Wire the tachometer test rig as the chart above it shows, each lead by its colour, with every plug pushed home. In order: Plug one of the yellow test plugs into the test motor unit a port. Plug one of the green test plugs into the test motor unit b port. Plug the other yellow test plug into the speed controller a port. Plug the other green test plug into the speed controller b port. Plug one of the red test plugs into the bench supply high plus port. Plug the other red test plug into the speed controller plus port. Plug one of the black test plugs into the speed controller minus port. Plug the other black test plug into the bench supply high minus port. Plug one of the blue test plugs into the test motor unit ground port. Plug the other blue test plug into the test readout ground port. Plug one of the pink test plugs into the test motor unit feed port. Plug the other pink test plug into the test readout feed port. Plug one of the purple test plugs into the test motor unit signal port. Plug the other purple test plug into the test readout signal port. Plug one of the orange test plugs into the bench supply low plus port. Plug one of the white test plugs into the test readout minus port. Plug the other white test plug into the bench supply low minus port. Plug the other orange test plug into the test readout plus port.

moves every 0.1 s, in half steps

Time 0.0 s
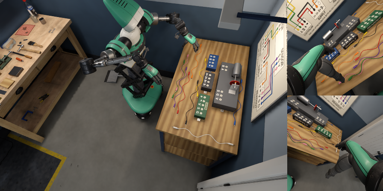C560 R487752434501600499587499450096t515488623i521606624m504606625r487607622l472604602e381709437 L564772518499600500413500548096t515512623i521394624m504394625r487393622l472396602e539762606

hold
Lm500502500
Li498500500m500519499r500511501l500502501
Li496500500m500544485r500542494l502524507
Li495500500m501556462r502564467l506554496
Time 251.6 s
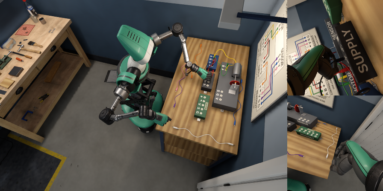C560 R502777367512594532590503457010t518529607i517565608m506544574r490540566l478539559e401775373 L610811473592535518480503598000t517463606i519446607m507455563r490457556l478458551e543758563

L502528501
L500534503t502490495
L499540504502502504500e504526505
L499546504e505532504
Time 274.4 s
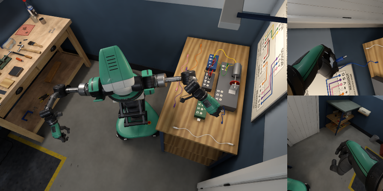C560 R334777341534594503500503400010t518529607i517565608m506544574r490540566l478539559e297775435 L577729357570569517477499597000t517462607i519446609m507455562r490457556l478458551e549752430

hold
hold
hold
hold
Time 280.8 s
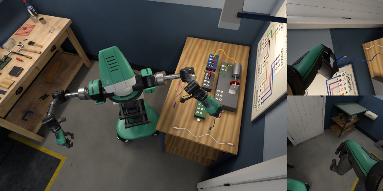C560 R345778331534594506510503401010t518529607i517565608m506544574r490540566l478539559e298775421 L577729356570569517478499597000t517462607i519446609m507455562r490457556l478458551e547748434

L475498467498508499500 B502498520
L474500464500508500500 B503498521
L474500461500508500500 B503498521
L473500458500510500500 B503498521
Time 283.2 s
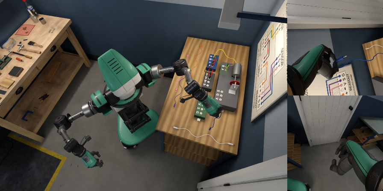C560 R398778301528594520550503413010t518529607i517565608m506544574r490540566l478539559e318775364 L577730356570569517478499598000t517462607i519446609m507455562r490457556l478458551e536738443

L473498463498508499500 B502498520
L473498466500508500500 B503498520
L478500466500508500500 B502498519
L479500467500508500500e489492482 B502498518
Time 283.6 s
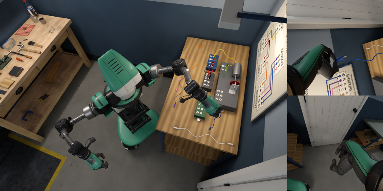C560 R406778299527594521555503416010t518529607i517565608m506544574r490540566l478539559e323775357 L577730356570569517478499597000t517462607i519446609m507455562r490457556l478458551e534737443

L480500470500506500500e487490483 B502498517
L479498475500506500500 B502498516
L482498474500506500500 B502499514
L485500477500506500500 B502499513
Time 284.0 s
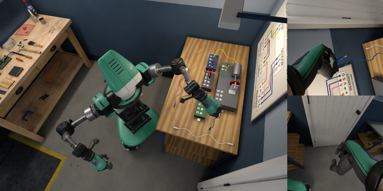C560 R413778297526594522559503419010t518529607i517565608m506544574r490540566l478539559e327775352 L577729356570569517477499597000t517462607i519446609m507455562r490457556l478458551e531736444

L485500479500506500500 B501499512
L487500481 B501499511
L486498485500504500500 B501499509
L489498487 B501499508
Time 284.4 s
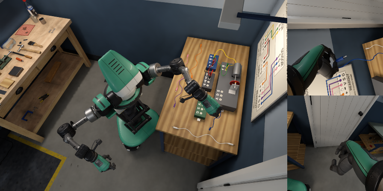C560 R417777296526594523561503421010t518529607i517565608m506544574r490540566l478539559e330775348 L577729356570569517478499597000t517462607i519446609m507455562r490457556l478458551e530735444

L494500488500502500500 B501499507
L494498491498502499500 B501500505
L496498495 B500500503
L497500498 B500500502
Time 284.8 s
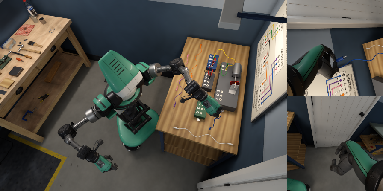C560 R419778296525594524562503422010t518529607i517565608m506544574r490540566l478539559e331775346 L577730356570569517477500597000t517462607i519446609m507455562r490457556l478458551e530735444

L497498500
hold
hold
hold
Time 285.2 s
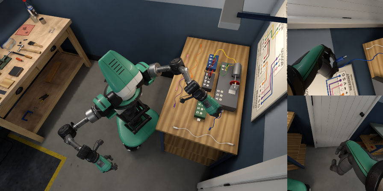C560 R419778296525594524562503422010t518529607i517565608m506544574r490540566l478539559e332775346 L577729356570569517477500597000t517462607i519446609m507455562r490457556l478458551e530735444

hold
hold
L514514515501500496500
L530530530501502491500
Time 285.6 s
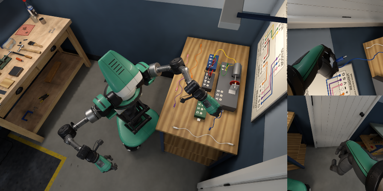C560 R419778296525594524562503422010t518529607i517565608m506544574r490540566l478539559e332775346 L579731358572567517477500597000t517462607i519446609m507455562r490457556l478458551e530736445

L548546550504502488500
L556554563504502488500
L553556576504502488500t501494497
L550554584503502490500e525542595
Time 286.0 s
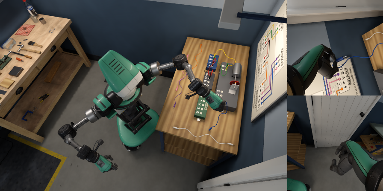C560 R419778296525594524562503422010t518529607i517565608m506544574r490540566l478539559e332775346 L590742372578560517479499598000t517462607i519446609m507455562r490457556l478458551e538744460

L546550590501502491500t502493497i501507496e516542596
L544548592503502492500t502492496i501508495e509544593
L543550591503502492500t501493497i500507496e502546588
L542552588501500491500t501492496i501508495e494546590
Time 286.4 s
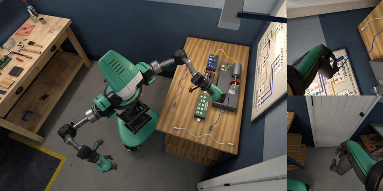C560 R419777296525594524562503422010t518529607i517565608m506544574r490540566l478539559e332775346 L599752391582554517480499598000t517462607i519446609m507455562r490457556l478458551e540754480

L538562584501500491500t501493496i501507496
L532570578503500490500t501494497
L529580573502500487500i501506497
L527582569501500486500t501493496i501507496
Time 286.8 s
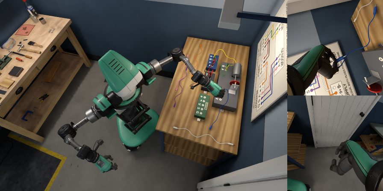C560 R419778296525594524562503422010t518529607i517565608m506544574r490540566l478539559e332774346 L606767407587546518480500598000t517462607i519446609m507455562r490457556l478458551e537764497

L527584569501500486500t501494497i501506497
L527586569501500488500
L525586568501500488500
L526584566501500486500
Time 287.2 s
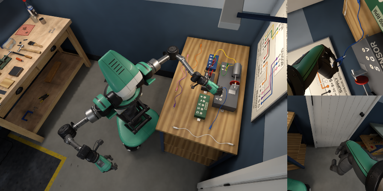C560 R419777296525594524562503422010t518529607i517565608m506544574r490540566l478539559e332774346 L611783420590539518480501598000t517462607i519446609m507455562r490457556l478458551e529773511

L530574554501500488500
L535562538501500491500
L542544513
L547530497500500497500
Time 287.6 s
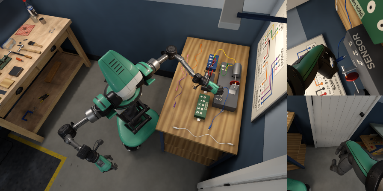C560 R419777296525594523562503422010t518529607i517565608m506544574r490540566l478539559e332774346 L620796428593532518480502598000t517462607i519446609m507455562r490457556l478458551e526775515

L541516488i501506496
L531510488
L518504493
hold
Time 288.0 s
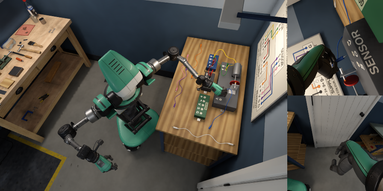C560 R419778296525594524562503422010t518529607i517565608m506544574r490540566l478539559e332774346 L626799426593532518480502598000t517462607i519446609m507455562r490457556l478458551e529775510

L500498500
hold
hold
hold
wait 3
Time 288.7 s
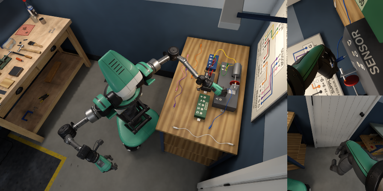C560 R419778296525594524562503422010t518529607i517565608m506544574r490540566l478539559e332774346 L626799426593532518480502598000t517462607i519446609m507455562r490457556l478458551e529775510

L500502500501500496500
L500506500501500488500
L500510500501500486500
L500512500501500486500
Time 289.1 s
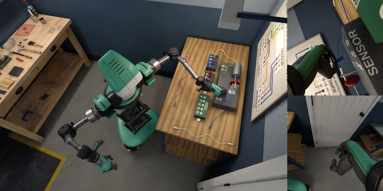C560 R419778296525594524562503422010t518529607i517565608m506544574r490540566l478539559e332774346 L626800426595524519480503598000t517462607i519446609m507455562r490457556l478458551e529775510

L500510500502500487500
L500508500501500488500
L500504500500500493500
hold
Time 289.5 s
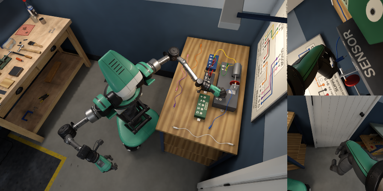C560 R419778296525594524562503422010t518529607i517565608m506544574r490540566l478539559e332774346 L626801426597518519480504598000t517462607i519446609m507455562r490457556l478458551e529775510

L499500502
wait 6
L500502500
L498506499
L498506499
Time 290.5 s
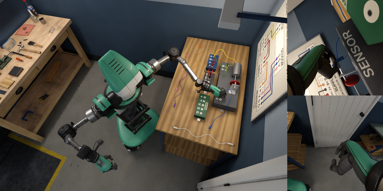C560 R419778296525594524562503422010t518529607i517565608m506544574r490540566l478539559e332774346 L626802426597518519480504598000t517462607i519446609m507455562r490457556l478458551e529775510

L498506499
L500506500499500502500
L499508502
L497508500
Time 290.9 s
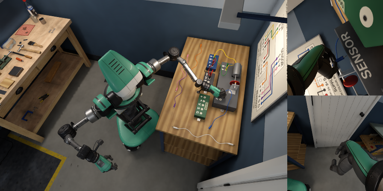C560 R419778296525594524562503422010t518529607i517565608m506544574r490540566l478539559e332774346 L626803426596518519480504598000t517462607i519446609m507455562r490457556l478458551e529775510

L497510500
hold
hold
hold
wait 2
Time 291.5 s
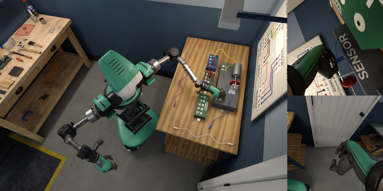C560 R419778296525594524562503422010t518529607i517565608m506544574r490540566l478539559e332774346 L625804426596519519480504598000t517462607i519446609m507455562r490457556l478458551e530776510

L493500500
L487502501
L486502502
L487504501t502493496i502507496
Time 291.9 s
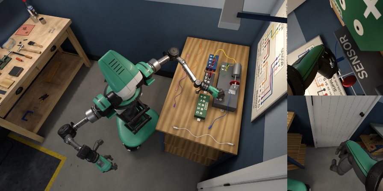C560 R419778296525594524562503422010t518529607i517565608m506544574r490540566l478539559e332774346 L624804426596518519480504598000t516462607i519446608m507455562r490457556l478458551e529776511

L493510500499500504500t502492495i502508495
L497516500499500509500t502491495i502509495
L500518500499502512500t502489494i501510494
L500524500501502516500t502488493i501511493
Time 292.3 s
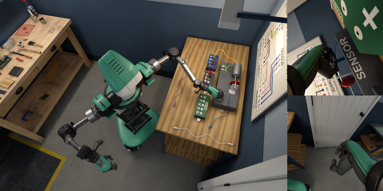C560 R419778296525594524562503422010t518529607i517565608m506544574r490540566l478539559e332774346 L622805426596522518480505598000t518462607i521446609m507455562r490457556l478458551e529776511

L500526503501500516500i501512492
L500528500501500516500
L500536500500500517500t503488493
L500542500500500517500
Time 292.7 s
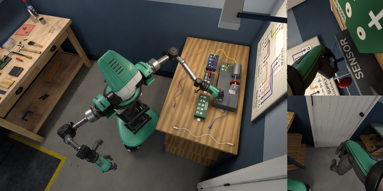C560 R418777296526594523562503422010t518529607i517565608m506544574r490540566l478539559e332774346 L622807426593531518480503598000t516462607i519446609m507455562r490457556l478458551e529775511

hold
L500540500503502510500
L500526500
L498510499
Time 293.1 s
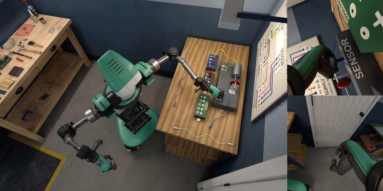C560 R418778296526594524562503422010t518529607i517565608m506544574r490540566l478539559e332774346 L622807426592535517480503598000t516461607i519446609m507455562r490457556l478458551e529775511

L498508499
L498508499
hold
hold
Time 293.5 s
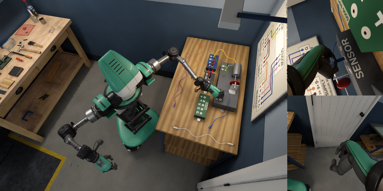C560 R419777296525594524562503422010t518529607i517565608m506544574r490540566l478539559e332775346 L622807426592536517481502598000t517462607i519446609m507455562r490457556l478458551e529775511

hold
Lm500500501
Lt502492495i502507495m500501503r500501502l500501501
Lt501500498i500499498m500502507r500503504l501502505
Lt501505500i499494499r500501506l501502508
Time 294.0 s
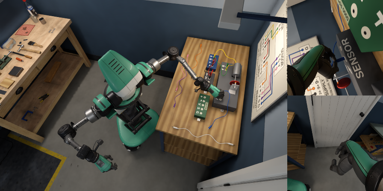C560 R419777296525594523562503422010t518529607i517565608m506544574r490540566l478539559e332774346 L622807426592536517481502598000t517462606i519445608m507457567r490459559l478460553e529775511

Lt501506500i499493499m499500506r500501505
Lt501506500i499493500m499500505
L502504501t502505500i500497500m500500505r500500502l500500502
Lt501502500m500500502r500500502
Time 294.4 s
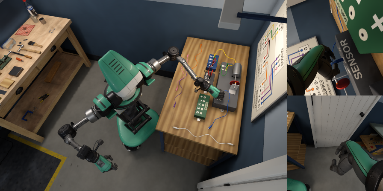C560 R419777296525594524562503422010t518529607i517565608m506544574r490540566l478539559e332775346 L622808426591537517481502598006t518469606i518438608m506457573r490459563l478461559e529775511

L497496500t500499500i500501500m500500502r500500502
L487492498r500500502
L472486494
L455476490r500501501
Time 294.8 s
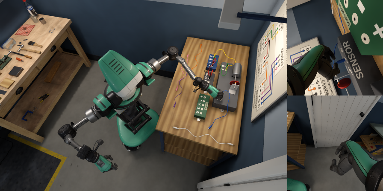C560 R419777296525594524562503422010t518529607i517565608m506544574r490540566l478539559e332774346 L618806425591537517481502598004t518467606i518439608m506457574r490459565l478461559e528775512

L443470486499498502500t500503500i500497500
L446470483499496509500
L457476478498494516500
L474490471495494524500
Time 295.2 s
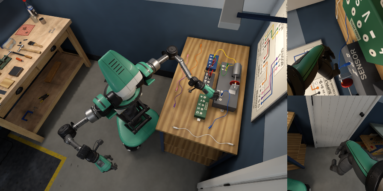C560 R419777296525594523562503422010t518529607i517565608m506544574r490540566l478539559e332774346 L608801421588544519478502598008t518470606i518436608m506457575r490460566l478461559e527775513

L488506466494492532500
L494512464491490536500
L496514465491488536500
L496512468491488536500
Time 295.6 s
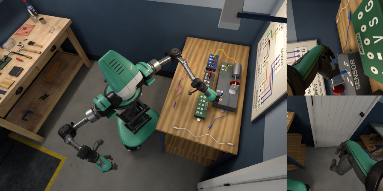C560 R419777296525594523562503422010t518529607i517565608m506544574r490540566l478539559e332774346 L606804414572566522470501595009t518470606i518436608m506457575r490460566l478461559e532773506

L496514468491490536500
L496514465490490535500
L498514466487490535500
L498514466487488535500
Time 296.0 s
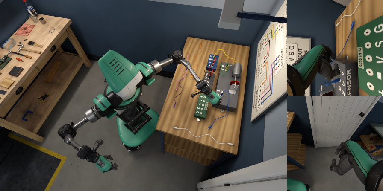C560 R419777296525594523562503422010t518529607i517565608m506544574r490540566l478539559e332774346 L604808407551584520463500593009t518470606i518436608m506457575r490460566l478461559e537771497

L498514466487488535500
L498514466486490532500e514490463
L496514468486490532500
L496512468485488534500
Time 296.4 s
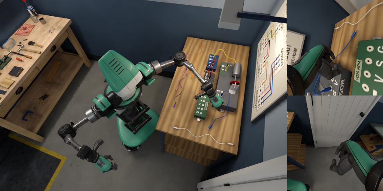C560 R419777296525594523562503422010t518529607i517565608m506544574r490540566l478539559e332774346 L603811399527595514456499590009t518470606i518436608m506457575r490460566l478461559e540770490

L496516468485488534500
L498516466484488533500
L498516466482488531500
L498514466482488531500
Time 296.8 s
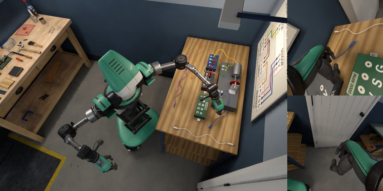C560 R419778296525594524562503422010t518529607i517565608m506544574r490540566l478539559e331774346 L601815392503600503448499586009t518470606i518436608m506457575r490460566l478461559e542771482

L496514468482488531500
L496514468480490530500
L496516468479490532500
L498516466478488531500
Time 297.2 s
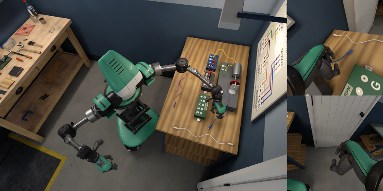C560 R419777296525594524562503422010t518529607i517565608m506544574r490540566l478539559e331774346 L600818384480597488442498582009t518470606i518436608m506457575r490460566l478461559e544774476

L496516468479488529500e503512475
L497520470481488526500e503512480
L496522475483490523500
L497526480488494516500
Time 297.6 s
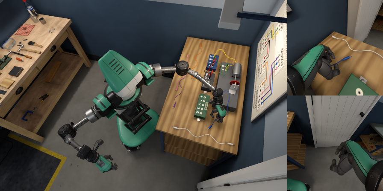C560 R419778296525594524562503422010t518529607i517565608m506544574r490540566l478539559e332775346 L598822377464590474437497577009t518470606i518436608m506457575r490460566l478461559e544777471

L500522490491496509500
L500516497
hold
L498498499500500500500
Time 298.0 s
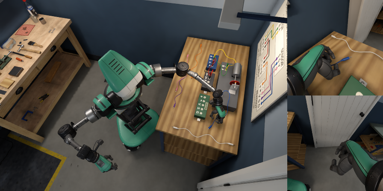C560 R419777296525594524562503422010t518529607i517565608m506544574r490540566l478539559e332775346 L598825376463588471436498577009t518470606i518436608m506457575r490460566l478461559e544779470

hold
L500498500
hold
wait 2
L494504491
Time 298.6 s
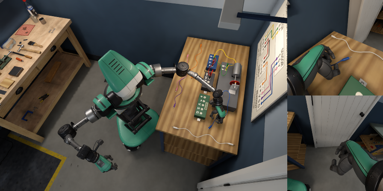C560 R419777296525594524562503422010t518529607i517565608m506544574r490540566l478539559e332775346 L598825376462588471436498576009t518470606i518436608m506457575r490460566l478461559e544779470

L488510479
L482518470
L481524469
L484530474
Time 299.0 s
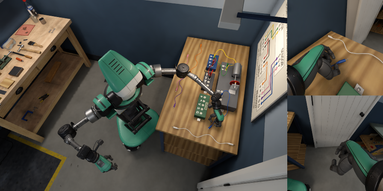C560 R419778296525594524562503422010t518529607i517565608m506544574r490540566l478539559e332775346 L595829370462588471436497577009t518470606i518436608m506457575r490460566l478461559e544780468

L489532482
L496530492
L497528498
L500522500
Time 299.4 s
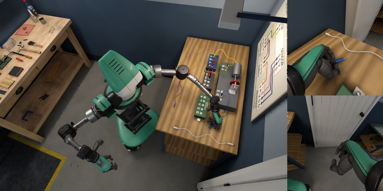C560 R419778296525594524562503422010t518529607i517565608m506544574r490540566l478539559e332775346 L594835368462588471436497577009t518470606i518436608m506457575r490460566l478461559e544783466

L500514500
hold
L499508502i499499501
hold
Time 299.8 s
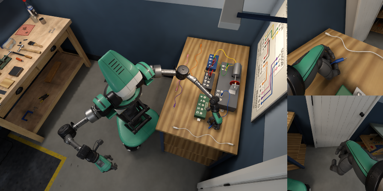C560 R419777296525594524562503422010t518529607i517565608m506544574r490540566l478539559e332775346 L594836368463588471436498576008t518470606i518436607m506457575r490460566l478461559e544784465

Li499499502
Lt499500501
Li499499502
hold
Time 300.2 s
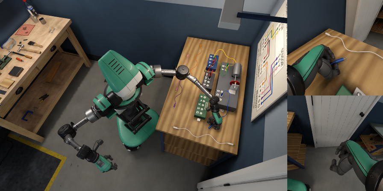C560 R419778296525594524562503422010t518529607i517565608m506544574r490540566l478539559e332775346 L594835368463588471436498576008t518470606i518437607m506457575r490460566l478461559e544784465

Lt500497500i500502501
Lt500495500i500504501
hold
Li501505500
Li501505500
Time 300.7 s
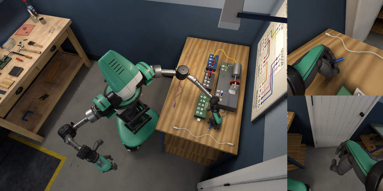C560 R419778296525594524562503422010t518529607i517565608m506544574r490540566l478539559e332775346 L594835368463588470436498576002t518466606i518440607m506457574r490460566l478461559e544784465

Lt500499500
Lt500501500i499500500
Lt500500499i500502499m500500499
Lt500499499i500503499m500500497r500499498l501500498
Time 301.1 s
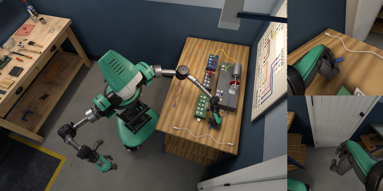C560 R419778296525594524562503422010t518529607i517565608m506544574r490540566l478539559e332775346 L594836368463588471436498576001t518465606i519442607m506457574r490460566l478461559e544784465

L499502504t500498499r500500497
L499496504t500497499i501503500m500500497l501500497
L500484503t500496499i501504499m500500497r500500497
L500470500t500495498m500500497r500500497l500500498
